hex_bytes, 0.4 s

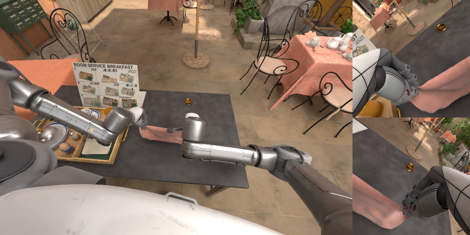R 60 602 355, 1 100 3, 14 -3 99, 0, tips 17 41 136, 26 55 136, 9 54 137, -11 46 60. L -176 602 387, 0 100 3, -14 3 -99, 0, tips 18 -44 133, 25 -57 135, 7 -54 133, -11 -46 61. Base. Head 14 54. Camera 1574, 0 81 58, 100 0 0

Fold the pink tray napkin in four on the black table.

7FE8B6746800800800FFF8008008008008008008008008008008008007FD73E74A8197FF800FFF800800800800800800800800800800800800800800800800800
